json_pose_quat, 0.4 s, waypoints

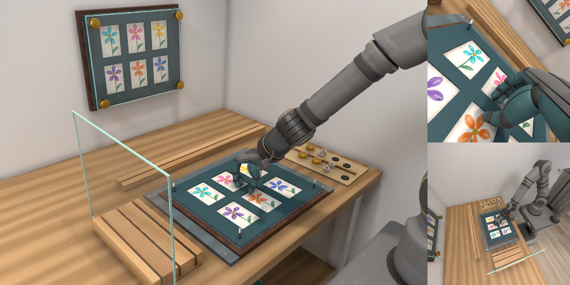R 469 29 32, 0 2 -100, 100 -1 0, 25, tips 12 20 105, 18 57 106, 3 58 105. Base. Camera 7 580 511, 64 -62 -45, -68 -73 2
{"arm": {"position": [0.469, 0.029, 0.032], "rotation": [0.007, -0.710, -0.704, -0.010], "gripper": 0.025, "thumb": [0.012, 0.020, 0.105], "index": [0.018, 0.057, 0.106], "middle": [0.003, 0.058, 0.105]}, "base": [0.000, 0.000, 0.000]}

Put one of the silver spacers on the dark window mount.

{"arm": {"position": [0.469, 0.029, 0.060], "rotation": [0.007, -0.709, -0.705, -0.010], "gripper": 0.031, "thumb": [0.012, 0.018, 0.105], "index": [0.018, 0.061, 0.106], "middle": [0.003, 0.060, 0.105]}}
